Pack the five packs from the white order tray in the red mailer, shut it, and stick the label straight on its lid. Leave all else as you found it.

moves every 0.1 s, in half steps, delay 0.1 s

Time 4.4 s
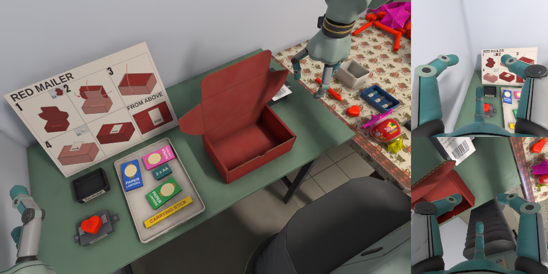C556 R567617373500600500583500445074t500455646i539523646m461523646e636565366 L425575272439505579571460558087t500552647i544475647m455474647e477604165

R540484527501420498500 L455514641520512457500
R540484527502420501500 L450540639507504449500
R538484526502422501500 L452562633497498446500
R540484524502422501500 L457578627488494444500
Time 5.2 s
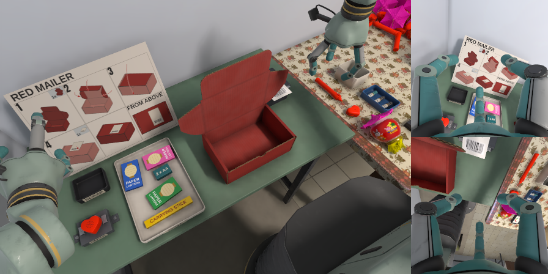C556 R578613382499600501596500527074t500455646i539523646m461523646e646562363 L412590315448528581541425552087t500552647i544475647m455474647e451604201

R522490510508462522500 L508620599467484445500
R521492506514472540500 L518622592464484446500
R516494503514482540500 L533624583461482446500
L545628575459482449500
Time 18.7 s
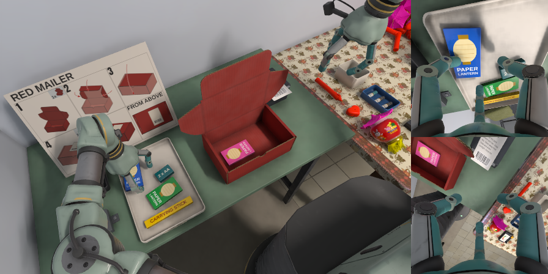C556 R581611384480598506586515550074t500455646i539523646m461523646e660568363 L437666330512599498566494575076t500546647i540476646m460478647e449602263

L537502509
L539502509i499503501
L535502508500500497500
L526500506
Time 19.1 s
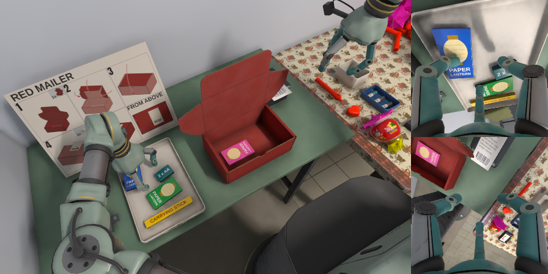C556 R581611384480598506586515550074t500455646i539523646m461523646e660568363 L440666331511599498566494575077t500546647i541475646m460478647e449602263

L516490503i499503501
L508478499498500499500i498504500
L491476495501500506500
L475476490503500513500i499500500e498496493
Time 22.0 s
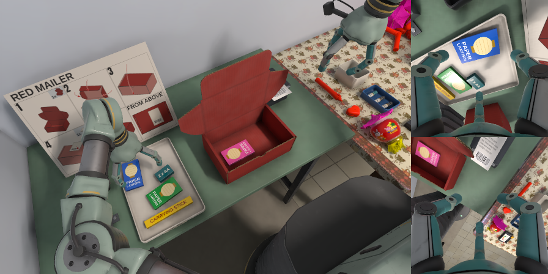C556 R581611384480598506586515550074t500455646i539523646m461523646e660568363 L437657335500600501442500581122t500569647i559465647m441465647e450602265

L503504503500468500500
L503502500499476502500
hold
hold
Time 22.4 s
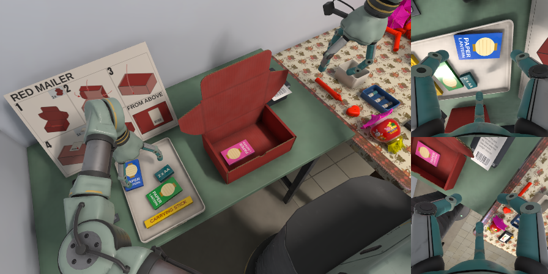C556 R581611384480598506586515550074t500455646i539523646m461523646e660568363 L437658336500600501427500569122t500569647i559465647m441465647e450603266

L501498498500498500500
hold
hold
hold
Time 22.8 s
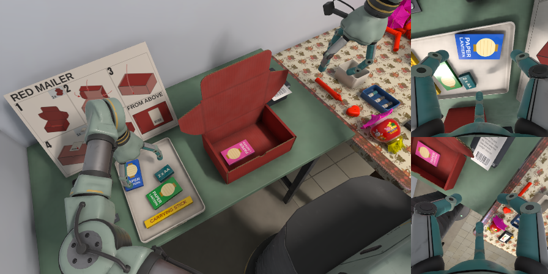C556 R581611384480598506586515550074t500455646i539523646m461523646e660568363 L437658336499600500424499566122t500569647i559465647m441465647e450604266

L503522500
L504546501498500499500
L504562501
L504560501t500495500i498502500m503502500
L503544500t500488500i491506500m510506500
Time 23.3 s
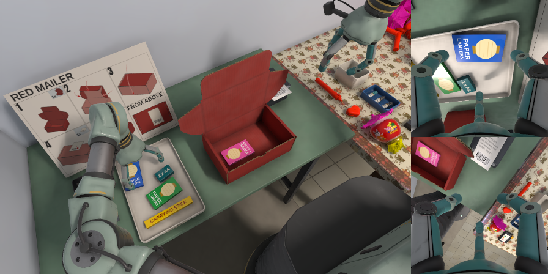C556 R581611384480598506586515550074t500455646i539523646m461523646e660568363 L438664336500600500425500566122t500569647i559465647m441465647e450606267

L504526498i491506500
Lt500499500i498501500m502501500
Lt500498501i494504502m502501501
hold
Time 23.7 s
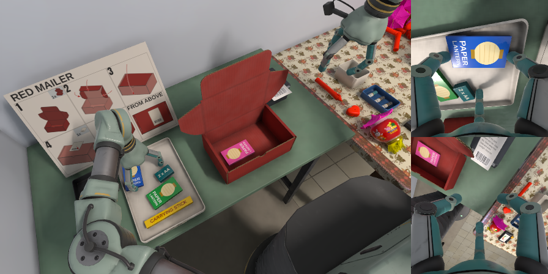C556 R581611384480598506586515550074t500455646i539523646m461523646e660568363 L438669337500600500424500566109t500563647i556467646m449470647e450609267

L501502498t500492500i490507501m506504500
Lt500490500i490508500m507505500
Lt500489500i488510500m508505500
L504498498t500488500i488512500m507504500
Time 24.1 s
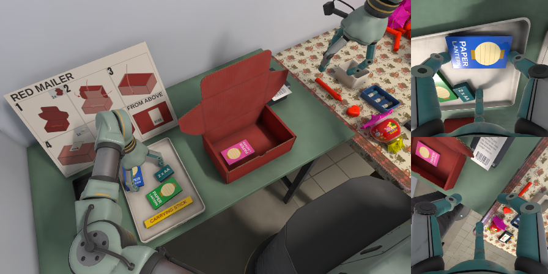C556 R581611384480598506586515550074t500455646i539523646m461523646e660568363 L438669337500600500425500566108t500563647i554467647m450471647e450610267

L514480498t500487500i487514500m506503500
L530460498500498500500i488515500
L562432496502496501500i489516500m505503500
L595416494502494501500t500489500i490515500m502502500
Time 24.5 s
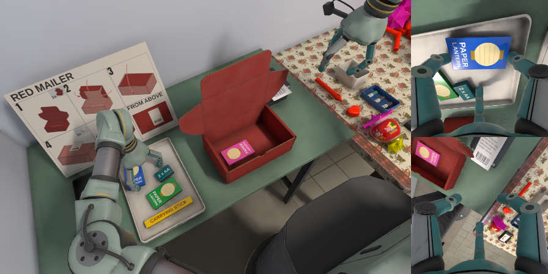C556 R581611384480598506586515550074t500455646i539523646m461523646e660568363 L439668337500600499424501566100t500562647i552466647m457475647e450609267

L624414489500492500500t500491500i492514500m499500500
L641418488500492500500t500493500i495511500m495497500
L651430488498492499500t500494500i497509500m493496500
L657438490498492499500t500495501i497507501m493496500
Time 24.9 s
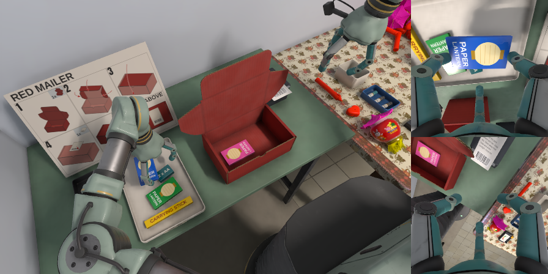C556 R581611384480598506586515550074t500455646i539523646m461523646e660568363 L455656336500600500422500563101t500563646i554467646m458476647e450603265

L660448496498492499500t500496501i497506501m494496500
L662456500t500493501i493508501m500499500e530494568
L663466511500494500500t500489501i487511501m506503500
L662474522500492500500t500487501i485512501m509505500
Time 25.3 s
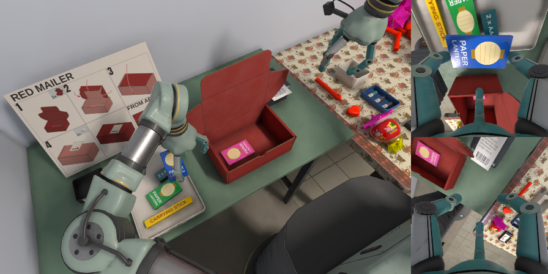C556 R581611384480598506586515550074t500455646i539523646m461523646e660568363 L479647335500600500420500559107t500563647i556467646m451472647e452600271

L659484538t500488500i485513501m508505500
L652490553500492497500t500488500i487514500
L638498562500494497500i489515500m502501500
L618500567501494498500t500490500i491514500m498499500
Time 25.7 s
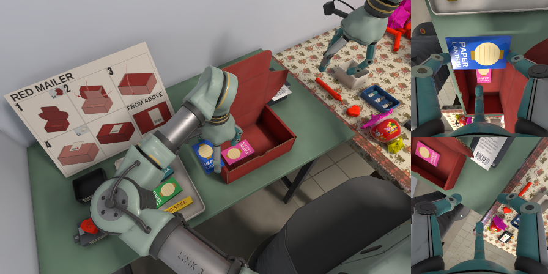C556 R581611384480598506586515550074t500455646i539523646m461523646e660568363 L500644339499600500418499557099t500562647i553466647m459476647e461600287

L595504564500494500500t500493500i495512500m495497500
L574504557t500494500i497509500m492496500
L553504545500496500500t500496501i497507501m492496500
L536502534i497506501m494497500
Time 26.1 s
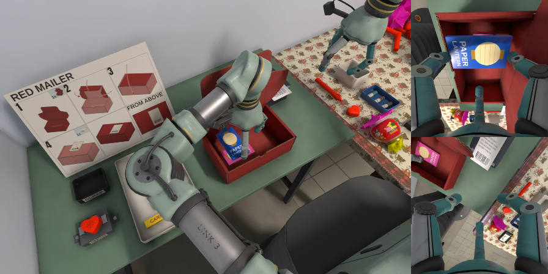C556 R581611384480598506586515550074t500455646i539523646m461523646e660568363 L520645351500600499416500554103t500563646i555467646m456475647e473600301

L521502519t500493501i492508501m499500500
Lt500489500i487511501m506503500
Lt500487500i485512501m509505500
L500498497503500500500
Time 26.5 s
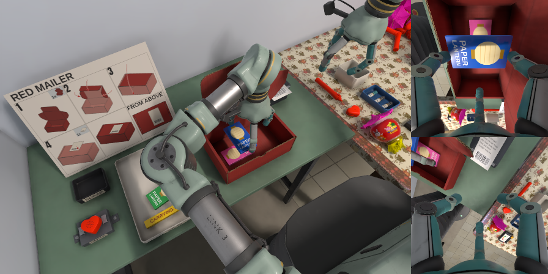C556 R581611384480598506586515550074t500455646i539523646m461523646e660568363 L525646355500600499415500553105t500563647i555467647m453473647e477601305

L500496497i487514500
Li488515500
L498502499t500491500i492514500m498499500
L494530498t500493500i495511500m495497500
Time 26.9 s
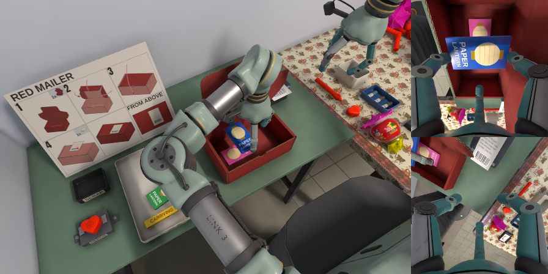C556 R581611384480598506586515550074t500455646i539523646m461523646e660568363 L525646355500600500415500553098t500562647i553466647m460477647e477601305

L490562497500502500500t500495500i497509500m493496500
L491590495t500496501i497507501m493496500e492576494
L494598495i497506501m494496500e495582493
L498588496t500492501i492508501m500500499e500570497
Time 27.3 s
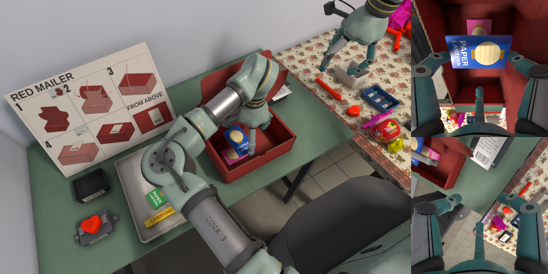C556 R581611384480598506586515550074t500455646i539523646m461523646e660568363 L524651355500600500415500553104t500563646i555467646m455474647e476606305

L500570497t500492500i492507501m503502500e499556494
L500546497t500498500i497502500m502501500e501534498
L500524497t500502500i501500500m499499501
Lt500503500i503500500m497498500
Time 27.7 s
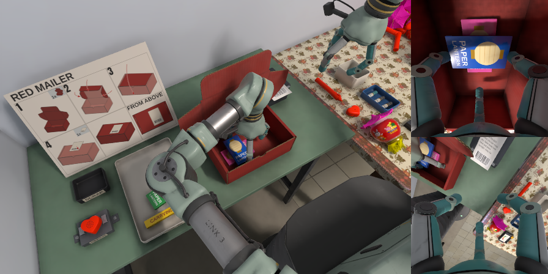C556 R581612384480598506586515550074t500455646i539523646m461523646e660568363 L523665355500600500416500554105t500563647i555467646m454473647e476616304

L500504497t500504500i504499500m496498500
Lt500505500i504498500m495498500
Lt500507500i506497500m489494500
Lt500504499i503499500m490494499
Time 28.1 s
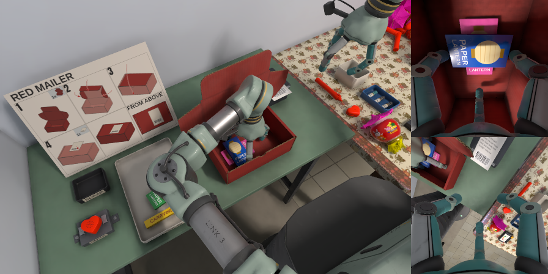C556 R581611384480598506586515550074t500455646i539523646m461523646e660568363 L523667355500600500416500554114t500568647i559465646m450471648e476616304

Lt500501500i500501500
Lt500499500
Lt500499500
Lt500499500m499499500
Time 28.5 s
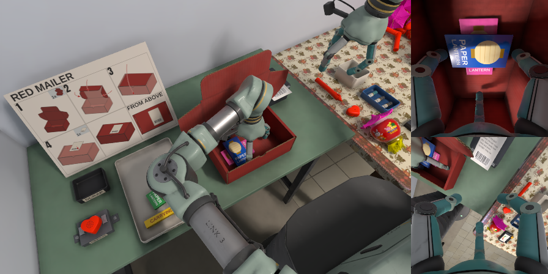C556 R581611384480598506586515550074t500455646i539523646m461523646e660568363 L523667355500600500416500554124t500571646i561465646m440465647e476616304

L498496496
hold
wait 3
L498474499
L498450499
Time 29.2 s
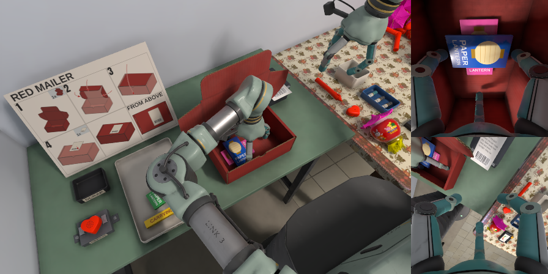C556 R581611384480598506586515550074t500455646i539523646m461523646e660568363 L523667355500600500416500554125t500571646i561465646m439465647e476616304

L498418499
L495402493t500496500i496502500m503502500
L466404475500498500500t500488500i489506500m510506500
L430418456500494500500i489506500m510506500
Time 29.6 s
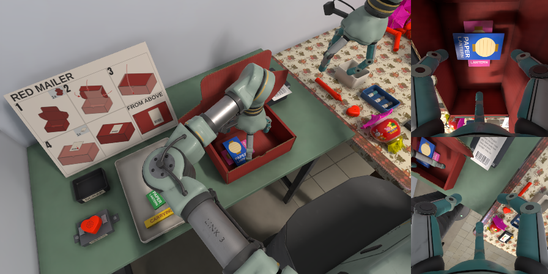C556 R581611384480598506586515550074t500455646i539523646m461523646e660568363 L523656355500600500416500554121t500568647i559466646m441466647e476610304

L397438437498492499500t500491500i489506500m510506500
L377454426500490497500t500495500i489506500m510506500
L368470422498490499500t500496500i489506500m510506500
L365482419500490500500t500495500i495503500m509505500
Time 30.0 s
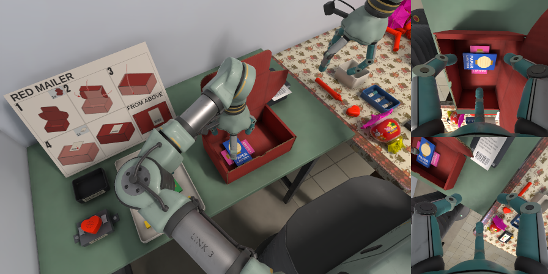C556 R581611384480598506586515550074t500455646i539523646m461523646e660568363 L511647348500600500414500551095t500557647i547473646m452472647e467602295

L365496419500490500500t500493500i496503500m504502500e428506385
L365506422500490500500t500491500m503502500
L367522423500490500500t500502500i498501500m502501500
L370532426499490502500t500498500i493504499m508504499
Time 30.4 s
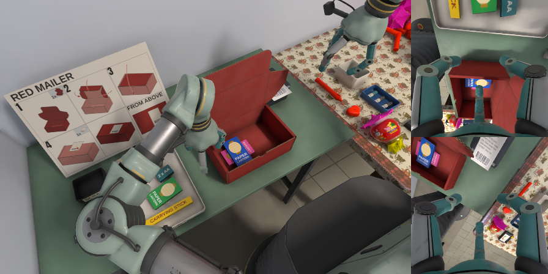C556 R581611384480598506586515550074t500455646i539523646m461523646e660568363 L490645336501600501411500546079t500550647i540477646m460477647e455602277

L380542432499490502500t500496500i499500500m501501500
L397544440499492502500t500495500i497501500m503502500
L414544451500492500500t500492499i494504499m506504499
L432542460t500498500i502499500m498499500
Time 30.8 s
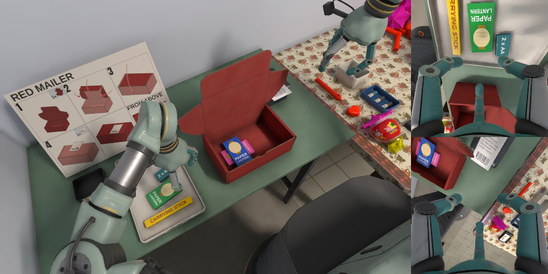C556 R581611384480598506586515550074t500455646i539523646m461523646e660568363 L471651326501600500409500541072t500546647i537479646m463479646e448605260

L451534471500496500500
L468526479i505497501
L483516489499498502500t500501500
hold
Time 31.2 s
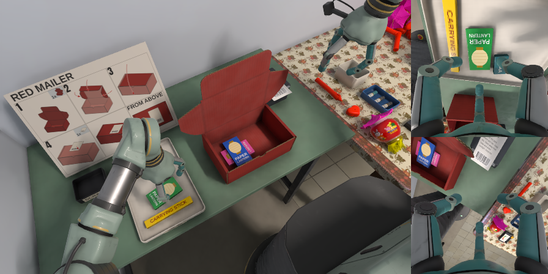C556 R581611384480598506586515550074t500455646i539523646m461523646e660568363 L461658320501600500408501539072t500544647i538478646m462478646e446608252

hold
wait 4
L503496500
L504496501
hold
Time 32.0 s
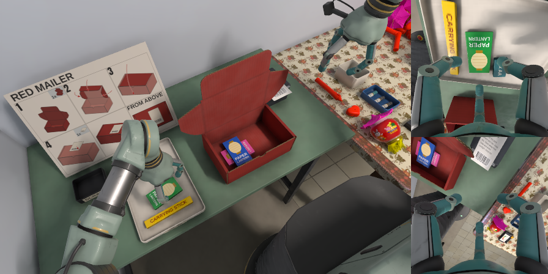C556 R581611384480598506586515550074t500455646i539523646m461523646e660568363 L460658320500600500408500539073t500545646i539478647m462478646e446608251

L503498500
hold
hold
L503522497502500501500
L504546498
